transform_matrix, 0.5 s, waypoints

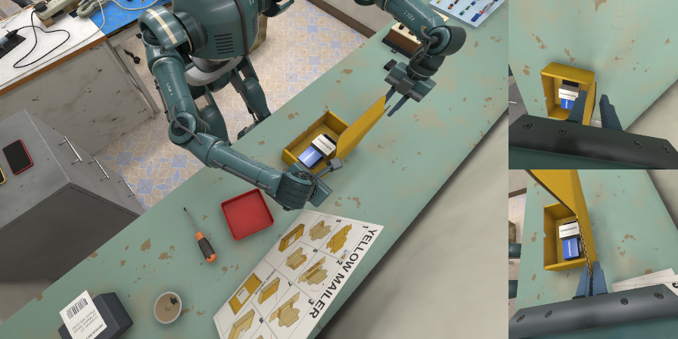R 623 -144 961, -3 61 -79, 100 3 -1, 2. L 612 179 983, 0 -29 -96, 100 3 -1, 25. Base. Camera 693 -423 1576, -31 25 -92, 66 75 -2
right matrix: -0.020 0.999 -0.031 0.623 0.793 0.034 0.608 -0.144 0.609 -0.012 -0.793 0.961; gripper: 0.002
left matrix: -0.035 0.999 0.003 0.612 0.958 0.035 -0.286 0.179 -0.286 -0.007 -0.958 0.983; gripper: 0.025
base: 0.000 0.000 0.000

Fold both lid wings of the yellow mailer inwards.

right matrix: -0.021 0.999 -0.030 0.623 0.794 0.035 0.606 -0.144 0.607 -0.012 -0.795 0.961; gripper: 0.003
left matrix: -0.035 0.999 0.003 0.612 0.958 0.035 -0.286 0.180 -0.286 -0.007 -0.958 0.983; gripper: 0.015
